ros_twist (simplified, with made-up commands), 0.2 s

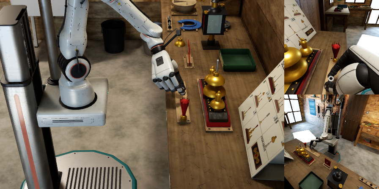R 527 -1 68, 54 -9 -84, -18 -98 0, 0, tips 21 51 176, 22 82 178, 9 62 97, -14 57 86, -30 57 78. Base. Camera 325 -1452 1040, 1 82 -57, 100 -2 -1

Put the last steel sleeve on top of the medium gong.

twist: {linear: {x: 0.075, y: -0.014, z: 0.211}, angular: {x: 0.00, y: 0.00, z: -0.04}}
gripper: {position: 0.001}
thumb: {thumb_x: 0.000, thumb_y: 0.000, thumb_z: 0.000}
index: {index_x: 0.000, index_y: 0.000, index_z: 0.000}
middle: {middle_x: 0.001, middle_y: 0.002, middle_z: -0.016}
ring: {ring_x: -0.004, ring_y: 0.005, ring_z: -0.015}
little: {little_x: -0.003, little_y: 0.004, little_z: -0.012}
cmd_vel: {linear: {x: 0.000, y: 0.000}, angular: {z: 0.00}}
